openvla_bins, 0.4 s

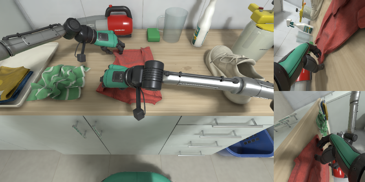R -83 -24 512, -10 7 99, -99 -15 -8, 30, tips 15 25 124, 24 69 125, 6 69 125, -10 40 66, -22 39 59. L -106 -192 640, 11 13 98, -99 14 10, 32, tips 14 -24 125, 24 -70 125, 6 -70 125, -10 -40 66, -22 -39 59. Base. Head 0 46. Camera 1292, 0 -60 -80

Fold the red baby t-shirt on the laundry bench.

122 128 128 126 133 123 119 128 124 128 128 132 128 128 132 128 128 128 128 128 128 128 128 128 128 128 128 128 85 128 128 128 128 128 128 128 128 128 128 128 128 128 128 128 128 128 128 128 128
